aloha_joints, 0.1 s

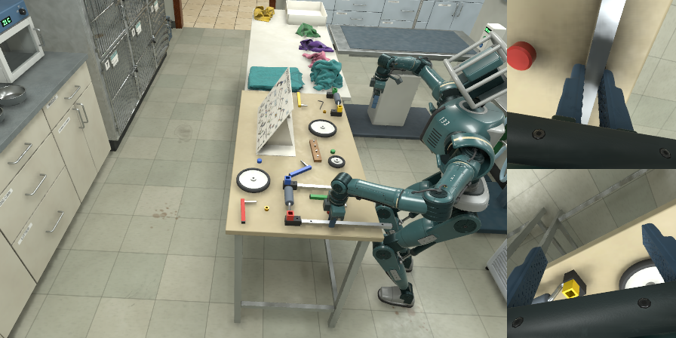R joints 95 71 -75 121 -78 106 -127, 362 -301 995, 0 0 -100, 2 100 0, 95. L joints 100 70 -113 90 -87 76 -145, 456 433 839, 0 0 -100, -26 96 0, 15. Torso joints 328. Base. Camera 519 1388 1882, 20 -73 -66, -96 -29 4
[1.749, 1.213, -1.979, 1.579, -1.510, 1.334, -2.529, 0.14, 1.659, 1.237, -1.317, 2.107, -1.362, 1.842, -2.217, 0.87, 0.328, 0.000, 0.000, 0.000]

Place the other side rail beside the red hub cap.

[1.739, 1.179, -1.971, 1.521, -1.494, 1.334, -2.556, 0.00, 1.659, 1.238, -1.317, 2.107, -1.362, 1.842, -2.217, 0.87, 0.328, 0.000, 0.000, 0.000]
